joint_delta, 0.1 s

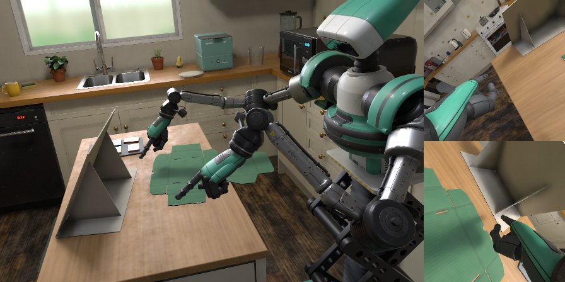R joints 57 43 -27 65 51 -78 -19, 619 -420 936, -13 -17 -98, 94 29 -18, 0, tips 38 83 86, 27 142 99, 5 40 64, -10 38 59, -24 37 55. L joints 52 37 -29 116 38 -102 39, 520 181 1045, 0 0 -100, -100 0 0, 0, tips 38 -83 86, 27 -142 99, 5 -41 64, -10 -38 58, -26 -36 55. Torso joints 274. Base. Camera 654 919 1516, -16 -91 -39, -98 20 -8

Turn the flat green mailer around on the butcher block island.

R502507520477545469470501t501500500i500500500m500500500r500500500l500500500 Lt500500500i500500500m500500500r500500500l500500500 B500500500
